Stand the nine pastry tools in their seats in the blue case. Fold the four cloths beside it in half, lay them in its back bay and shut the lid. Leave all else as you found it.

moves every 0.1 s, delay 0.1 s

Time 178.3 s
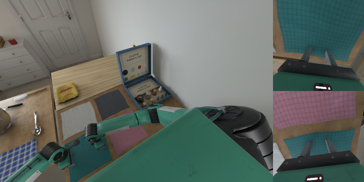C548 R442699299500600500552500415050e532636322 L400699275500600500552500414050e365617194 E469549

R501502500 L501502500
R501502500 L502502500
R501502499 L502502500
R501502499 L501502500
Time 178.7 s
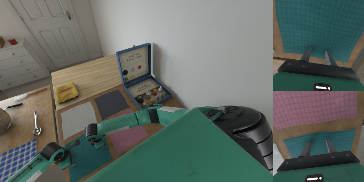C548 R442700299500600500552500415050e531636322 L400700275500600500552500414050e365617194 E469549

hold
hold
L501502499
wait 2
R501502500500500500492 L501502500500500500492
hold
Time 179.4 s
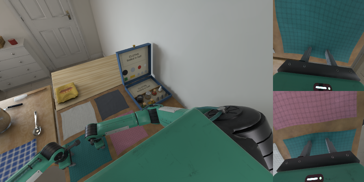C548 R442700300501600500552500415050e531636322 L400700275500600500552500414050e365617194 E469549

hold
L501502499
R501502500500500500493 L501501499500500500493
hold
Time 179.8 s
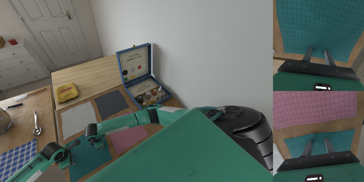C548 R441700300501600500552500415037e531636322 L400700275500600500552500414037e365617194 E469549

L501502499
R502501499
R502502499500500501493 L501502499500500500493
hold
hold
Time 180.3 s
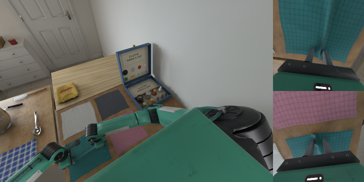C548 R442700299500600500552500415030e531636322 L400700275500600500552500414030e365617194 E469549

hold
R501502500500500500494 L500501499500500500493
hold
L501502499
hold
R501501501500500500492 L501502499500500500493
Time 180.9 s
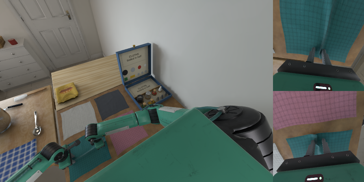C548 R442700299500600500552500415025e531636322 L400700275500600500551500414024e365617194 E469549

hold
R501502500
hold
R501502500500500500494 L500502500500500500493
